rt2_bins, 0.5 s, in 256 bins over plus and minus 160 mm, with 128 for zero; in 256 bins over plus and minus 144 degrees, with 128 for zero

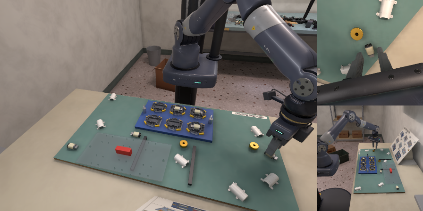R 550 345 50, 0 1 -100, -77 64 1, 32. Base. Camera 938 105 476, -74 -22 -63, -27 96 -3

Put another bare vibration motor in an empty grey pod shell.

0 129 129 112 128 128 128 180 128 128 128
